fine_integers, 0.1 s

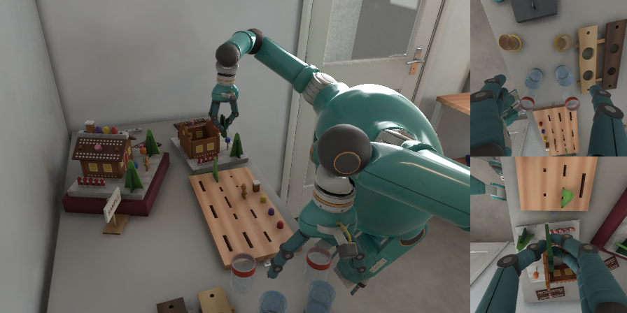R 447 -173 158, 5 1 -100, 97 23 5, 1, tips 0 -9 145, 12 9 147, -12 9 146. L 377 492 194, 1 0 -100, 100 -7 1, 126, tips 0 75 145, 12 -74 147, -12 -74 147. Base. Camera 594 865 652, -16 -85 -51, -99 17 3
44701,-17297,15819,19259,24410,645,104,0,-918,14532,1151,854,14670,-1152,938,14641,37700,49187,19362,22910,21348,61,12610,0,7514,14544,1152,-7407,14654,-1151,-7407,14654,0,0,0

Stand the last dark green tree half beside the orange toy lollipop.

44634,-22710,16419,19154,24495,647,0,0,168,14013,1152,0,14324,-1151,123,14288,37696,49182,19360,22919,21356,69,12610,0,7514,14544,1152,-7407,14654,-1151,-7407,14654,1,-8,-1
